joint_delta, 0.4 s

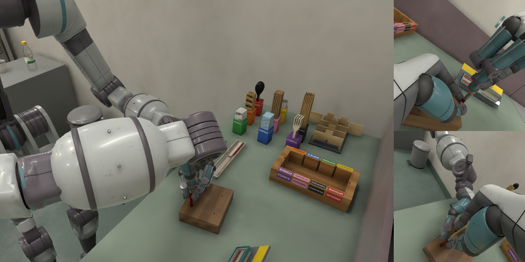R joints 87 6 -86 76 107 -74 -73, 582 237 150, 1 1 -100, -72 69 0, 5, tips 21 39 154, 24 76 155, 9 54 93. L joints -4 23 5 116 57 -28 43, 579 244 84, 47 -81 -35, -87 -50 -1, 0, tips 21 -45 153, 25 -68 155, 9 -55 78. Torso joints 533. Camera 976 -158 706, -56 59 -58, 73 68 0

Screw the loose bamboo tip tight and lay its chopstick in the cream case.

R518424485395533327242499t500500500i500500500m500500500 L501499500502497499501500t502488497i502512495m500500500
